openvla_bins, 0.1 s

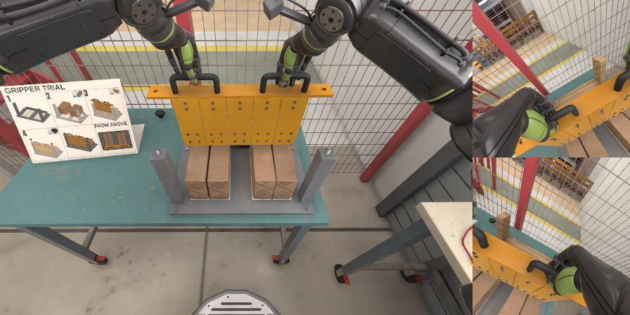R 115 -189 522, -17 63 76, 1 -77 64, 0, tips 16 46 122, 22 55 124, 4 48 124, -12 51 121, -27 62 109. L -101 -198 515, 18 63 76, -1 77 -64, 7, tips 15 -37 124, 21 -60 125, 4 -58 125, -13 -59 121, -28 -60 109. Base. Head 0 50. Camera 681, 0 -64 -77

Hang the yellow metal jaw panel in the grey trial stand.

129 132 126 128 128 128 0 128 128 128 128 128 128 128 128 128 128 128 128 128 128 128 129 132 126 128 128 128 0 128 128 128 128 128 128 128 128 128 128 128 128 128 128 128 128 128 128 128 128
